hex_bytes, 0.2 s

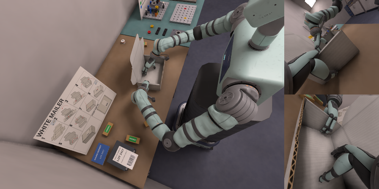R -45 881 621, -1 100 0, -84 0 -54, 70, tips 11 0 106, 17 82 105, 3 83 105. L -68 881 483, 4 97 26, -15 26 -95, 7, tips 13 -30 102, 17 -48 103, 4 -51 103. Base. Camera 896, -10 89 44, 99 12 0

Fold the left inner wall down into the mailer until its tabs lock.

7F580170F80080080029580385480280179F8078027DE7FB7FF7DE7A27DD80680AFE17F682780C800800800800800800800800800
